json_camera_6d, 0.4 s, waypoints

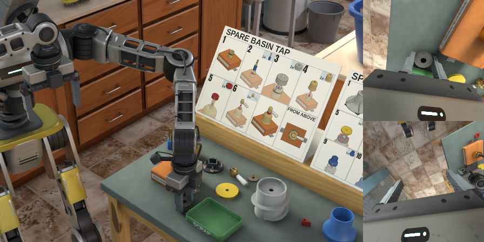R -313 -32 1348, 0 84 55, 82 -32 48, 110. L 8 229 1543, 0 84 55, 56 -45 69, 41. Base. Camera 1052, 0 -84 -55
{"right": {"position": [-0.313, -0.032, 1.348], "rotation": [-0.574, -0.447, 0.686, 0.819, -0.316, 0.480], "gripper": 0.110}, "left": {"position": [0.008, 0.229, 1.543], "rotation": [-0.827, -0.308, 0.470, 0.562, -0.454, 0.691], "gripper": 0.041}, "base": [0.000, 0.000, 0.000]}

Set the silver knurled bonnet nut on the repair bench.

{"right": {"position": [-0.313, -0.032, 1.348], "rotation": [-0.574, -0.447, 0.686, 0.819, -0.316, 0.480], "gripper": 0.110}, "left": {"position": [0.008, 0.229, 1.543], "rotation": [-0.829, -0.306, 0.468, 0.560, -0.455, 0.693], "gripper": 0.055}, "base": [0.000, 0.000, 0.000]}
